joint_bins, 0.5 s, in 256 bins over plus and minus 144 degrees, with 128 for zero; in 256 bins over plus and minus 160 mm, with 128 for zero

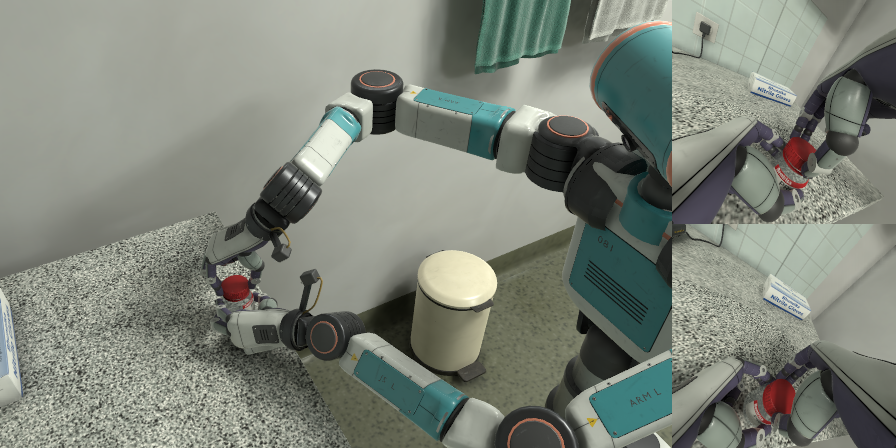R joints 92 64 -87 105 54 -78 73, 580 -345 978, 1 -1 -100, 88 -48 1, 38, tips 6 19 121, 24 71 122, 6 74 124, -8 29 64, -17 31 56. L joints 66 -6 -79 66 21 -25 115, 577 -341 938, -5 -92 -40, -100 5 0, 47, tips 14 -16 122, 25 -78 123, 6 -79 123, -8 -29 65, -17 -31 57. Torso joints 372. Camera 741 352 1717, -35 -67 -65, -89 46 -1

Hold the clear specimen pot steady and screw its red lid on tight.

128 127 128 128 128 127 130 64 131 129 127 128 128 128 128 128 128 128 128 128 128 128 128 128 128 128 128 128 128 128 88 129 129 129 128 128 128 129 129 128 128 128 128 128 128 128 127
